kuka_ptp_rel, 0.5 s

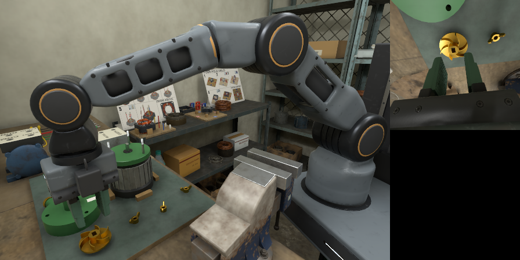R joints -2 45 63 0 72 -112, 633 22 1006, 0 0 -100, -91 -42 0, 30. Torso joints 499. Base. Camera 546 368 1259, -26 -90 -34, -96 29 -2

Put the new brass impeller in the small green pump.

PTP_REL {A1 0.01, A2 1.51, A3 1.44, A4 0.03, A5 -3.07, A6 0.98}
